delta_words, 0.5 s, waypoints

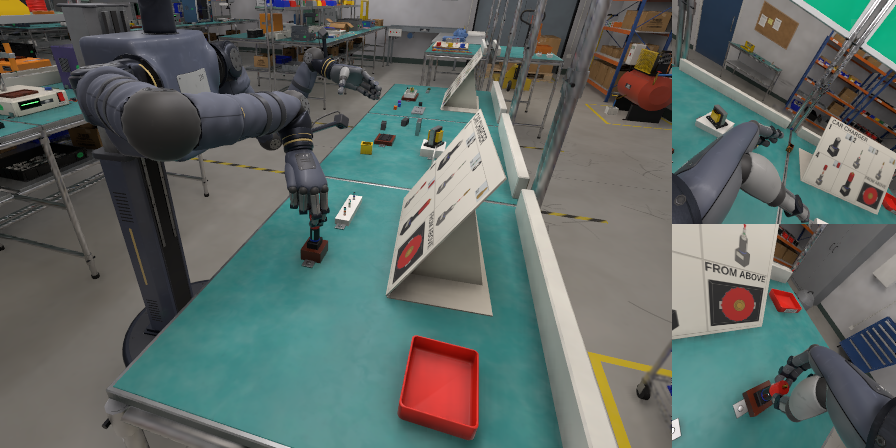R -34 390 674, 0 100 0, 34 0 -94, 12, tips 15 32 124, 23 60 125, 6 59 126, -10 40 63, -21 39 57. L 77 238 1181, 21 40 -90, -98 2 -21, 96, tips 15 12 123, 21 -106 124, 4 -106 125, -13 -107 122, -28 -104 102. Base. Camera 1284, 1 51 86, 100 -3 0

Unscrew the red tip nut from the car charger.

R ccw 23 close 12t501514495i499493498m500492496r500500495l500500497 L down 1 near 1 B500500500
